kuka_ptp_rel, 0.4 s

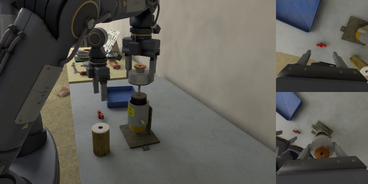R joints -31 38 15 63 -24 94 5, 460 34 233, 1 0 -100, 65 -76 0, 73. L joints -23 5 -10 116 -20 65 34, 352 195 114, 0 -1 -100, 19 -98 1, 76. Torso joints 446. Base. Camera 242 -524 429, 33 86 -39, 94 -34 4

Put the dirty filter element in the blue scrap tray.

R: PTP_REL {A1 2.73, A2 -4.61, A3 -0.14, A4 3.26, A5 0.52, A6 0.57, A7 -2.71}
R: GRIP(62.0)
L: PTP_REL {A1 -3.93, A2 -0.49, A3 4.07, A4 -15.16, A5 2.02, A6 17.30, A7 2.16}
